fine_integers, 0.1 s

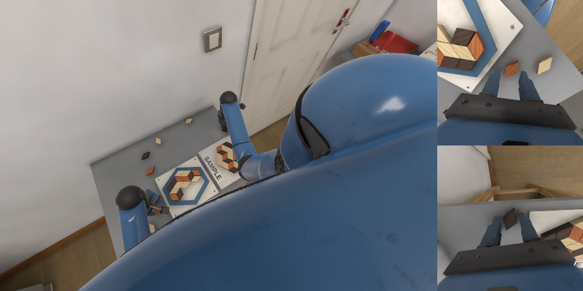R 488 -368 23, 0 0 -100, -100 -9 0, 40. L 318 129 51, 0 -1 -100, -46 89 -1, 40. Base. Camera 83 -36 809, 38 -26 -89, -57 -82 0
48778,-36841,2294,-23136,21214,-19,4039,31775,12895,5096,7365,-30531,139,4039,0,0,0

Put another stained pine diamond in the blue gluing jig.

48785,-36843,2289,-23139,21217,-21,4039,31854,13321,4971,7773,-30431,-47,4039,-3,11,2
